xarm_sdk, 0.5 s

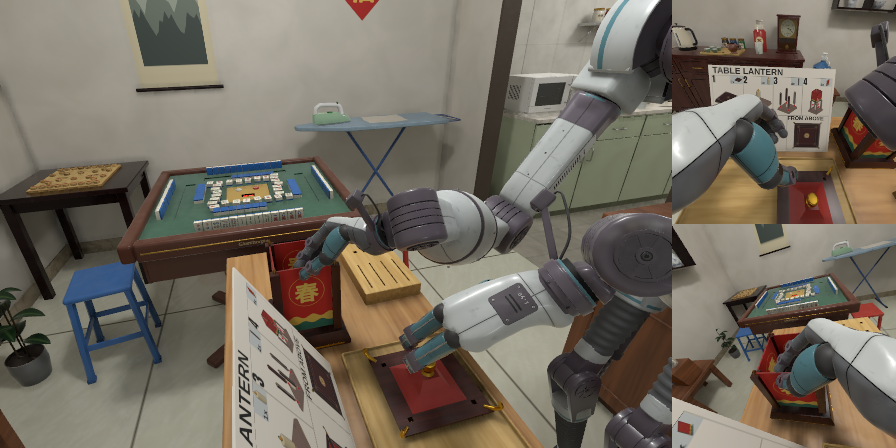R 802 -140 192, 71 -8 -70, -12 -99 -1, 0, tips 21 49 153, 34 67 154, 9 70 154. L 663 111 208, 14 -53 -84, -97 -24 -1, 57, tips 22 -20 153, 30 -97 154, 5 -97 154. Camera 888 447 576, -22 -87 -44, -97 26 -3
right.set_servo_cartesian([801.8, -140.1, 192.3, -178.8, -45.2, -7.9])
right.set_gripper_position(0)
right.move_thumb(21.2, 48.7, 152.8)
right.move_index(33.9, 66.7, 154.4)
right.move_middle(9.2, 69.6, 153.9)
left.set_servo_cartesian([663.2, 111.4, 207.6, -179.6, -33.2, -76.1])
left.set_gripper_position(405)
left.move_thumb(21.6, -19.5, 152.8)
left.move_index(30.0, -96.5, 154.3)
left.move_middle(5.3, -96.6, 154.4)

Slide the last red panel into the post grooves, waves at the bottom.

right.set_servo_cartesian([801.6, -140.0, 184.7, -178.7, -45.1, -8.0])
right.set_gripper_position(10)
right.move_thumb(21.1, 47.4, 152.9)
right.move_index(34.0, 67.8, 154.5)
right.move_middle(9.0, 70.6, 153.9)
left.set_servo_cartesian([663.1, 111.3, 207.6, -179.6, -33.2, -76.1])
left.set_gripper_position(409)
left.move_thumb(21.6, -19.4, 152.8)
left.move_index(30.0, -96.4, 154.3)
